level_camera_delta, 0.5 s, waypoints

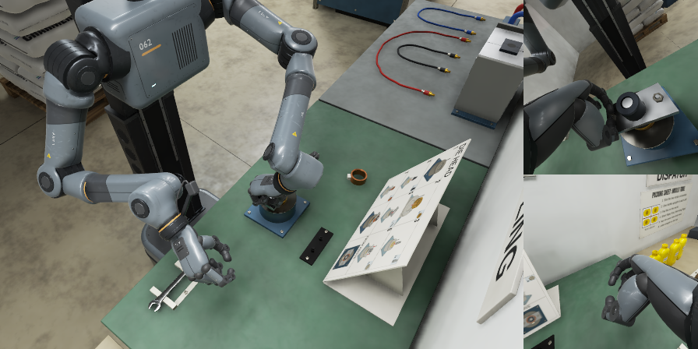R -85 735 373, 71 70 7, 11 -1 -99, 9, tips 17 28 108, 26 64 109, 6 44 75, -13 40 66. L -6 827 614, 2 100 0, 91 -2 -41, 1, tips 18 -33 107, 25 -57 109, 6 -45 64, -14 -43 57. Base. Camera 918, -2 76 65, 100 3 0

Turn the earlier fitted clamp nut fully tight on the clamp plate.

R501500500500500500499t500500500i500500500m500501500r500500500 L501503500500501500510t500507500i500494500m500500500r500500500 B500500500
